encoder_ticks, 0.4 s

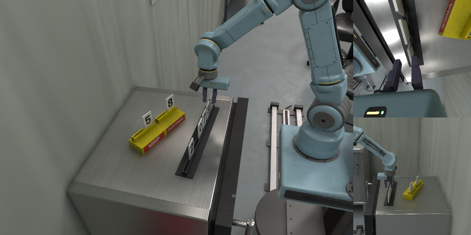R joints 21 17 24 115 -11 57 78, 479 23 102, 1 18 -98, 100 -8 -1, 23. Torso joints 460. Camera 327 833 717, 24 -72 -65, -96 -27 -6
2292,2239,2322,3355,1924,2700,2938,23,460

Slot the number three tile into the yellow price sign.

2286,2263,2316,3377,1932,2648,2947,23,460
